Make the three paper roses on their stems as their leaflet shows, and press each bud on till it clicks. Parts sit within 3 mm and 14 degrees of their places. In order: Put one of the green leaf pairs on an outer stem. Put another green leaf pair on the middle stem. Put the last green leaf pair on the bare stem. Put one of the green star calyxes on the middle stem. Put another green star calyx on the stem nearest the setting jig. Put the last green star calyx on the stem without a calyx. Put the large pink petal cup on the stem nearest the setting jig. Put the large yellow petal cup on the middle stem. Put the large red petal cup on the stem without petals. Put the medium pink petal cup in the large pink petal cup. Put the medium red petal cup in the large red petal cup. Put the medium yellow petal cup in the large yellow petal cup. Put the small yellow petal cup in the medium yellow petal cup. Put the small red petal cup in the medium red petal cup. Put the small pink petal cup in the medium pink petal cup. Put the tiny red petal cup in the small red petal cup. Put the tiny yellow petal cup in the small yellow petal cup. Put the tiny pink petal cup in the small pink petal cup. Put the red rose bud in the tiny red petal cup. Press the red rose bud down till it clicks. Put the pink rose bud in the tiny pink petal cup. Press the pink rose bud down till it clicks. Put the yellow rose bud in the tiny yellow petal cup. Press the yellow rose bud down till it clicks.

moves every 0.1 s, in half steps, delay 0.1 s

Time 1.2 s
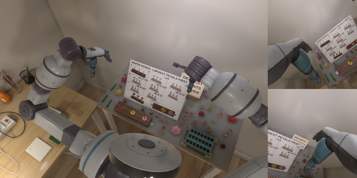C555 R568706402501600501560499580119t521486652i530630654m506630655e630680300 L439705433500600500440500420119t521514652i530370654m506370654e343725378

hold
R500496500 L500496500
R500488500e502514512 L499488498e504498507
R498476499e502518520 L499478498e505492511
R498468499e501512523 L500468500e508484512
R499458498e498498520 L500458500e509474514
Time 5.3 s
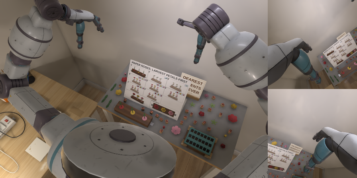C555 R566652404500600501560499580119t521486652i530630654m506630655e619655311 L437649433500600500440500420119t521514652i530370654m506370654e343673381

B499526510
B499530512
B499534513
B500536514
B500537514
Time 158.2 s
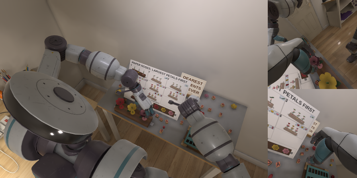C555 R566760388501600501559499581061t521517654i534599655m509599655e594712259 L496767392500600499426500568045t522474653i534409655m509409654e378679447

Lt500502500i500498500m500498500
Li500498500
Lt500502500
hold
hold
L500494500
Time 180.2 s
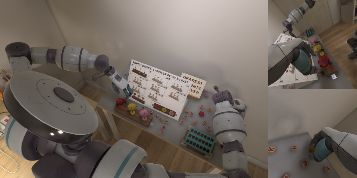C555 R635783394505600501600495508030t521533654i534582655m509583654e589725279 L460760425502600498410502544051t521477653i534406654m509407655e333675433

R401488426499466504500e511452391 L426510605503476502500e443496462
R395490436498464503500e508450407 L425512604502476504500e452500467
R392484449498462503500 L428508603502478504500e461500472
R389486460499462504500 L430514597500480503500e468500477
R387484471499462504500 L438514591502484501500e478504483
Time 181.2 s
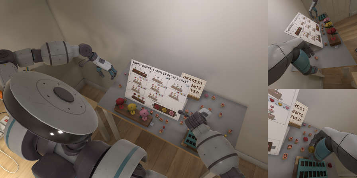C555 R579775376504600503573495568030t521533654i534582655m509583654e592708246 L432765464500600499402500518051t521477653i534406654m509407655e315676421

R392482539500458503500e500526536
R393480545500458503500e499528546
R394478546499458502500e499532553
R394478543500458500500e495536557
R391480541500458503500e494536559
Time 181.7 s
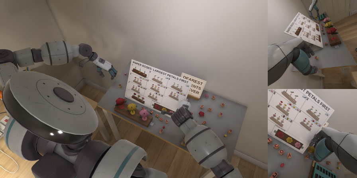C555 R552770386503600503543496590030t521533654i534582655m509583654e592715255 L432765464500600500402500518051t521477653i534406654m509407655e315675421

R390480538500460503500e493536563
R390480535502462501500e491534569
R387480532500462500500
R385478531500462500500
R382480529500464503500
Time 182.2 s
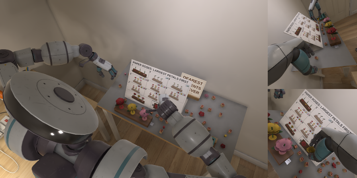C555 R523765395502600504509496599030t521533654i534582655m509583654e590725273 L432765464500600500402500518051t521477653i534406654m509407655e315676421

R380482525500466503500e476532588
R380480522500468500500e471530594
R378480518500470500500e465530598
R383484512499476502500e460532591
R394488507499480502500e459530580
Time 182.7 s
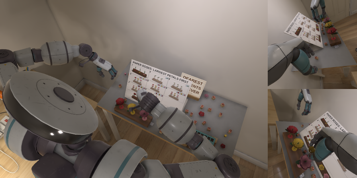C555 R492760401501600504481496598030t521533654i534582655m509583654e582734297 L432765464500600500402500518051t521477653i534406654m509407655e315675421

R423496503502486501500e468522556
R453504501502492501500e479516529
R478512498
R494508501
hold
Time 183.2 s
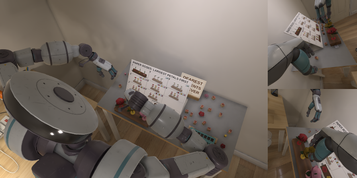C555 R478760402500600504473496596030t521533654i534582655m509583654e575739310 L432765464500600500402500518051t521477653i534406654m509407655e315676421

hold
hold
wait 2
R498504499500504500500
R498508499500510500500
R498512499
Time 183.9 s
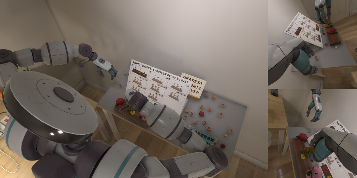C555 R478761402500600504474496596030t521533654i534582655m509583654e575740309 L432765464500600500402500518051t521477653i534406654m509407655e315676421

R500512500
R500514500
R500516500
R498512499
hold
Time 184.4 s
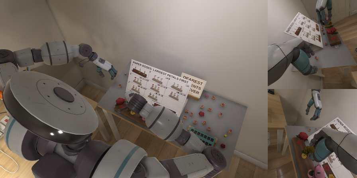C555 R478764402500600504477496597030t521533654i534582655m509583654e574742308 L432765464500600500402500518051t521477653i534406654m509407655e315676421

hold
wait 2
Rt500501500
Rt500499500i500501500m500501500
hold
Rt500499500m500501500
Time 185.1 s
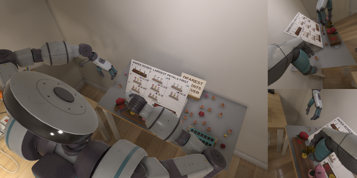C555 R478765401500600504477496597030t521533654i534583655m509583654e574742307 L432765464500600500402500518051t521477653i534406654m509407655e315676421

Rt500498500i500502500m500502500
Rt500497500i500503500m500503500
Rt500496500i500505500m500504500
Rm500502500
Ri500502500
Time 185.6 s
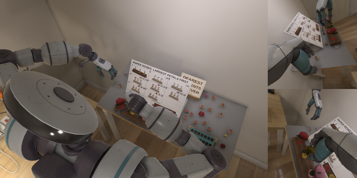C555 R478765401500600504477496597037t521529654i534586655m509587654e574742307 L432765464500600500402500518051t521477653i534406654m509407655e315676421

hold
Rt501500500
hold
R502492501
R503480500
R524472499500504500500
R551474497500510500500
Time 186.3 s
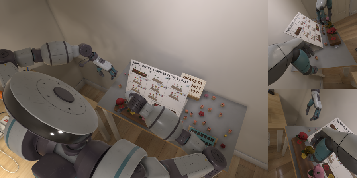C555 R478762401500600504477496597040t522528654i534588655m509588654e574742308 L432765464500600500402500518051t521477653i534406654m509407655e315676421

R586484495500518500500
R608494489500526500500e546462427
R622502485500530500500
R621506484500534500500
R616512480498536499500
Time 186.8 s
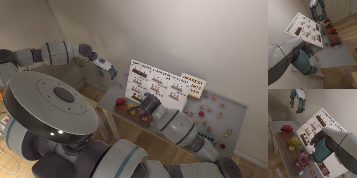C555 R503760399500600504497496600040t522528654i534588655m509588654e583734294 L432765464500600500402500518051t521477653i534406654m509407655e315676421

R613512480498538499500
R612512479500538500500e520466427
R611512476500540500500e519464431
R611514471500540497500e515466433
R607514468500540497500e512470438
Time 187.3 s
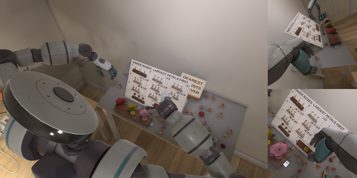C555 R532763393501600504531496595040t522528654i534588655m509588654e589726273 L432765464500600500402500518051t521477653i534406654m509407655e315675421

R606514467498540499500e509470441
R606514467500540500500e507470447
R609516472501540498500e505472455
R610516481500540497500e505478468
R612516497498538499500e504488488
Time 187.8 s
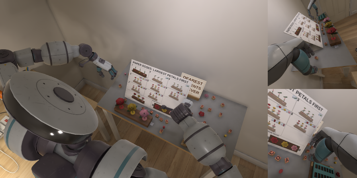C555 R560767385502600504562496578040t522528654i534588655m509588654e592717258 L432765464500600500402500518051t521477653i534406654m509407655e315676421

R614518512498536499500e501500506
R607528532498534499500e496520527
R601532550500532497500e493534548
R580548557500528497500e488544557
R556560552501522498500
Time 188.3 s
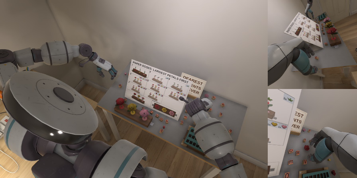C555 R588773392502600502583497556040t522528654i534588655m509588654e591719261 L432765464500600500402500518051t521477653i534406654m509407655e315675421

R528556535501514498500i500499500
R509544517
R498528506501502496500
R497518500
R497510500
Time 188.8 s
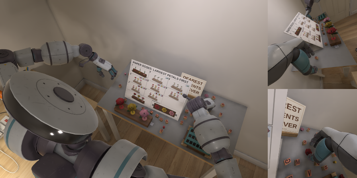C555 R593784398503600502588496548039t522528654i534587655m509588654e588727269 L432765464500600500402500518051t521477653i534406654m509407655e315675421

hold
hold
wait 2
R499512502t500499500i500501500m500501500
R499524502
R500530500
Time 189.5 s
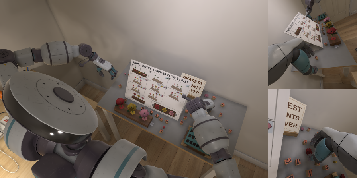C555 R593785398504600502588496548039t522528654i534587655m509588654e587728269 L432765464500600500402500518051t521477653i534406654m509407655e315675421

R500528500
R500522500
R500514500
hold
hold
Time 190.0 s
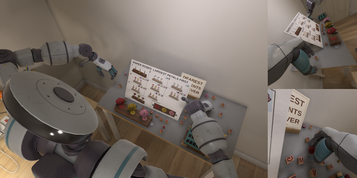C555 R593792398504600502588496548041t522527654i534588655m509589654e586731270 L432765464500600500402500518051t521477653i534406654m509407655e315675421

hold
Rt500505500i500495500m500497500
Rt500506500i500494500m500495500
Rt500506500i500494500
Rt500505500i500496500m500495500
Rt500501500m500499500
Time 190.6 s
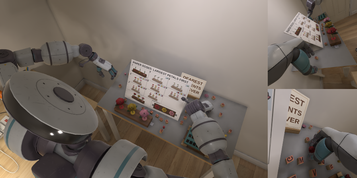C555 R593792398504600502588496548031t522532654i534582655m509585654e586731270 L432765464500600500402500518051t521477653i534406654m509407655e315675421

Ri500499499
Rm500501499
Rt500501499
hold
hold
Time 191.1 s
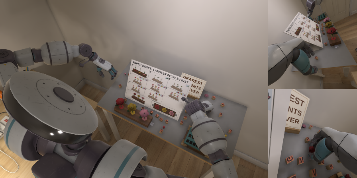C555 R593792398504600502588496548030t522533653i534582654m509585654e586731270 L432765464500600500402500518051t521477653i534406654m509407655e315675421

hold
R500492500
R500482500
R498462499500498500500e512480497
R497446495500494500500
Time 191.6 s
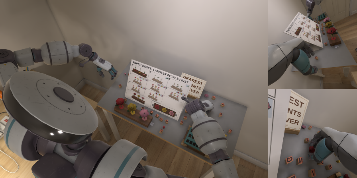C555 R593789398504600502588496548030t522533653i534582654m509585654e586730269 L432765464500600500402500518051t521477653i534406654m509407655e315675421

R490426487500488500500
R476414476499484502500
R458418463499480502500
R438432458499478502500
R416450461500474503500e512462463
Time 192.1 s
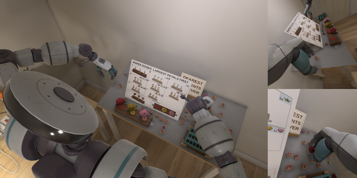C555 R587770392504600503581495559030t522533653i534582654m509585654e591721263 L432765464500600500402500518051t521477653i534406654m509407655e315676421

R397464469500470503500e507472475
R384476484499466502500e502492497
R379484498499464502500e498512516
R376490511499464502500e494528533
R377492522499462502500e491534547
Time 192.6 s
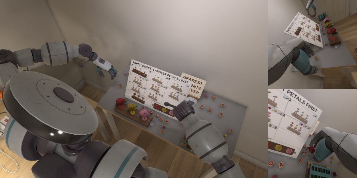C555 R559763387503600503561495579030t522533653i534582654m509585654e592716259 L432765464500600500402500518051t521477653i534406654m509407655e315676421

R381492533499460502500e488538560
R383494537499460502500e486540568
R385496541500462503500e483540576
R385494541500462503500
R383494540500460503500
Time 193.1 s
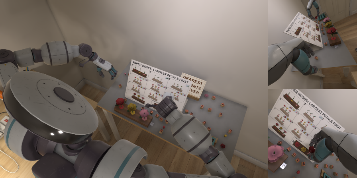C555 R529761396502600504531496595030t522533653i534582654m509585654e589726275 L432765464500600500402500518051t521477653i534406654m509407655e315676421

R382492536502460501500
R383492534502462501500e471530587
R381494533500464500500e468526592
R380494532500466500500e461524594
R378494531500466503500e455524595
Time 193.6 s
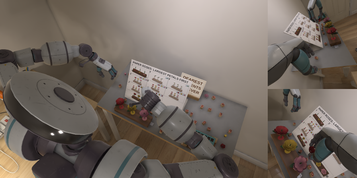C555 R499759405501600504498496600030t522533653i534582654m509585654e582735298 L432765464500600500402500518051t521477653i534406654m509407655e315676421

R375496528500468503500e449524595
R375496525499470502500
R379496523500474500500
R391500518502480501500
R420506513502486501500
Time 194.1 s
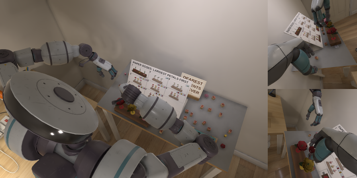C555 R467759412500600503472497596030t522533653i534582654m509585654e568741323 L432765464500600500402500518051t521477653i534406654m509407655e315676421

R451508507502492501500
R480512502
R496512499
hold
hold
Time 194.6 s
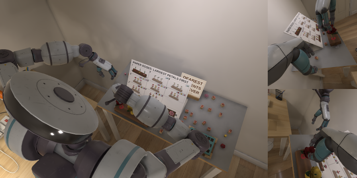C555 R458761413500600504467496594030t522533653i534582654m509585654e560745330 L432765464500600500402500518051t521477653i534406654m509407655e315676421

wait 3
R500500500
hold
hold
R500504500
R500508500
